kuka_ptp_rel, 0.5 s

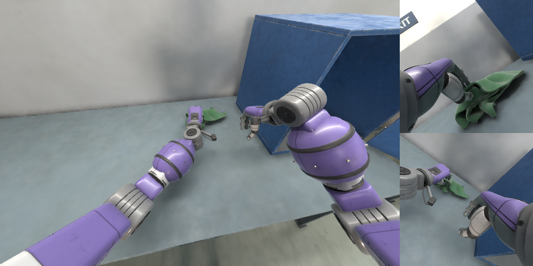R joints 60 33 -22 122 32 -96 29, 523 -173 962, 7 1 -100, 99 14 7, 33, tips 15 22 124, 21 71 125, 4 71 125, -13 71 122. L joints 63 0 -39 63 -56 -35 78, 730 10 876, 74 1 -67, -67 0 -74, 16, tips 15 -30 124, 21 -62 125, 4 -60 126, -13 -60 122. Torso joints 421. Base. Head 0 45. Camera 172 0 1304, 71 0 -71, 0 -100 0

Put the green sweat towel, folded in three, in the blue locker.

R: GRIP(33.9)
L: GRIP(0.0)
L: SET_thumb({thumb_x 0.1, thumb_y -5.1, thumb_z 0.1})
L: SET_index({index_x 0.0, index_y 7.0, index_z 0.1})
L: SET_middle({middle_x 0.0, middle_y 9.1, middle_z -0.8})
L: SET_ring({ring_x -0.1, ring_y 8.7, ring_z 0.2})
